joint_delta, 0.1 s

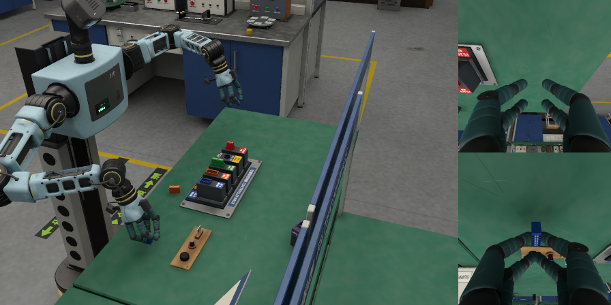R joints 4 72 -10 120 61 -74 -61, 464 -349 58, 39 4 -92, -7 100 1, 7, tips 19 -9 129, 19 14 130, -19 5 130, -19 -4 130. L joints 103 90 -98 125 -102 76 130, 454 361 161, 41 2 -91, -5 100 0, 21, tips 19 19 131, 19 -19 131, -19 -19 131, -19 19 131. Torso joints 648. Base. Camera 1018 -1133 939, -31 78 -54, 93 36 -1

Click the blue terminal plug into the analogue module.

R682373372515424362563493t499530479i500455461m500459459r500542457 L501500501500501500499499t500499500i500500500m500500500r500499501 B500500500
